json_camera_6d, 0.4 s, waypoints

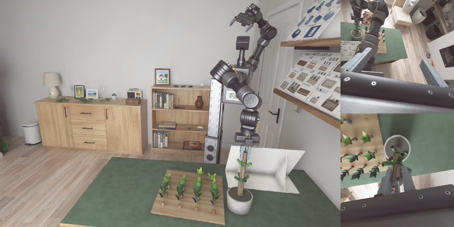R 378 218 1075, -1 96 29, 100 4 -9, 21. L 468 -589 1446, -61 72 -34, -79 -49 37, 110. Base. Camera 1627, 1 -96 -29
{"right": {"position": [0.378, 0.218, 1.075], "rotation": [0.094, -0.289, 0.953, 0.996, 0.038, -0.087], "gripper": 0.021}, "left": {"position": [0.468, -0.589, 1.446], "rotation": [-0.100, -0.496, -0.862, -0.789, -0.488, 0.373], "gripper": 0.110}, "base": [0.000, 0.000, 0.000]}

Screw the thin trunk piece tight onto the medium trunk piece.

{"right": {"position": [0.378, 0.218, 1.075], "rotation": [0.417, -0.261, 0.870, 0.909, 0.132, -0.396], "gripper": 0.000}, "left": {"position": [0.468, -0.590, 1.445], "rotation": [-0.097, -0.491, -0.865, -0.791, -0.490, 0.367], "gripper": 0.110}, "base": [0.000, 0.000, 0.000]}
